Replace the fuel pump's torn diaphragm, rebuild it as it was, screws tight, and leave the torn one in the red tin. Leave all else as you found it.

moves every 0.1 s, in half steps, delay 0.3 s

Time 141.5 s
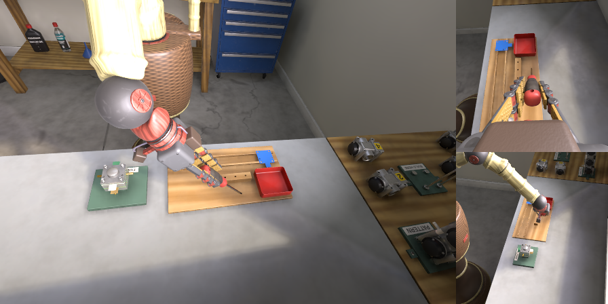C551 R503616324554584510519500402031e447486393

R461568497494502525500
R471564499494500525500
R482554499496500521500
R488542500497500515500
R492526501498500509500
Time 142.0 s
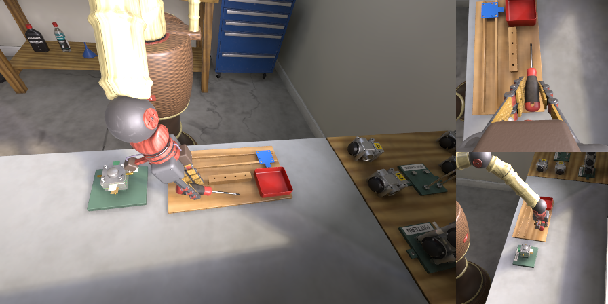C551 R493630323537592507518500402031e448490390

R494514503497500507500
Re511506484
R499498504
hold
hold
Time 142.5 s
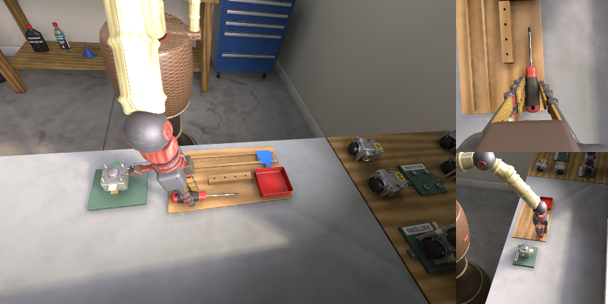C551 R490641322526597504518500402031e452495387

R498496502500500500521
hold
hold
hold
hold
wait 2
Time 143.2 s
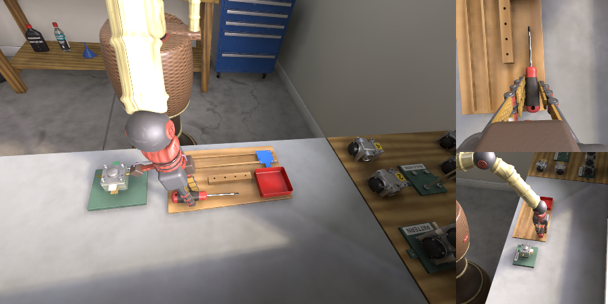C551 R490641322525597504518500402031e453495387

hold
R496496501
R494484501
R490468500
R482438499
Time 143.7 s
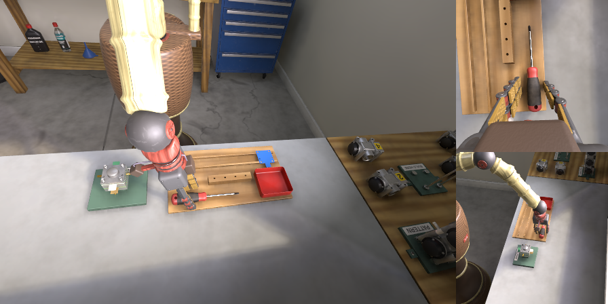C551 R490641322525597504518500402052e453495387

R468416502500498500466
R445400508499496504500
R420404519500492510500
R398426529497488517500
R379454538496484521500
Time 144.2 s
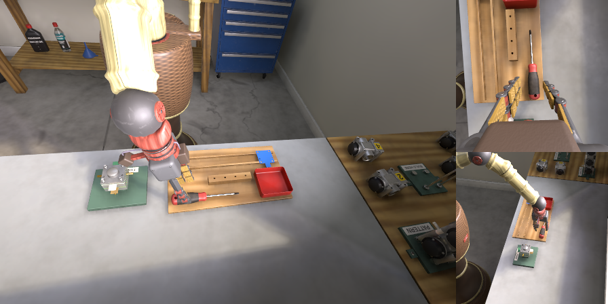C551 R486628322525597504519499402052e450488391

R370480546496480523500
R373490548494480523500
R392506542496484521500
R419518533495488517500
R453528519
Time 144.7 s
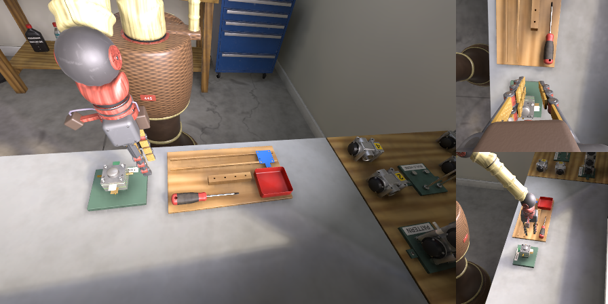C551 R458615331510599502531499405027e440473402

R479530508499496506500
R494518503
R498506500
hold
hold
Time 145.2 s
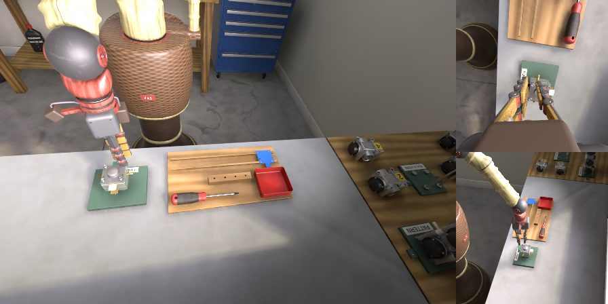C551 R444620336501600500538499408018e435471405

R498502502
R500510502
R500516502
R500514502500502500500
R498506502
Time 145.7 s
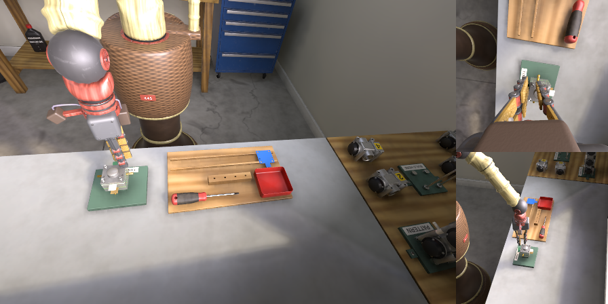C551 R444621336500600500539500408018e435472404

hold
hold
R498496502500500500489
hold
hold
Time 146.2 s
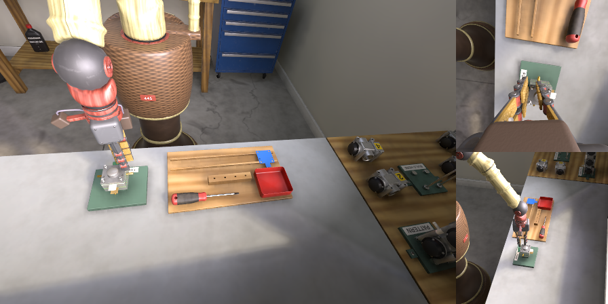C551 R444624336500600500538500407018e436474403

hold
hold
hold
hold
hold
R496498503500500498497
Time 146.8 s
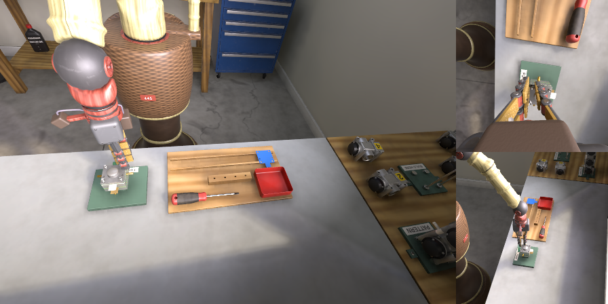C551 R444624336500600500538500407012e436474403

hold
R498496502500500500500
R498496502
hold
R496496503
